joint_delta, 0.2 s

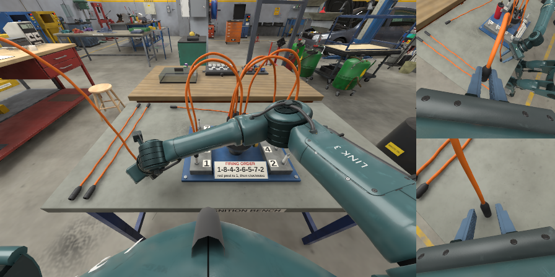R joints 87 -8 -104 91 -126 55 62, 397 224 41, 36 47 -80, 79 -62 -1, 38. L joints 118 75 -81 55 -54 111 -64, 424 508 367, 31 -67 -67, -90 -43 1, 15. Torso joints 326. Base. Head 0 43. Camera 112 0 459, 73 0 -68, 0 -100 0

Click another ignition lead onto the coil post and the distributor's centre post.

R484486492470495487491500 L500500500500501500500485 B500500500 E500500
